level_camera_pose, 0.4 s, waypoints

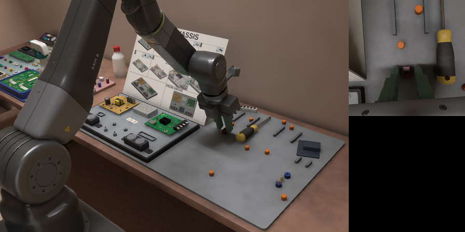R 104 619 988, 20 95 23, 76 0 -66, 23. Base. Camera 1355, -4 50 86, 100 7 0
R526655497520595523576500434023 B500500500

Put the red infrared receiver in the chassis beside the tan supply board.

R526656497520595523576500435008
